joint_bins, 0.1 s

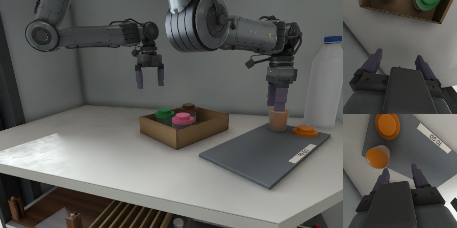R joints 10 -1 -7 84 3 -94 46, 491 -189 112, 0 1 -100, -66 -75 0, 63. L joints -31 9 -11 130 14 -98 -82, 248 223 162, 0 0 -100, -99 -13 0, 94. Torso joints 756. Base. Camera -125 -553 265, 50 82 -27, 85 -52 -3

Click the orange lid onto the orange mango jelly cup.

140 129 133 112 129 132 127 170 128 128 128 128 128 128 128 255 128 128 128 128
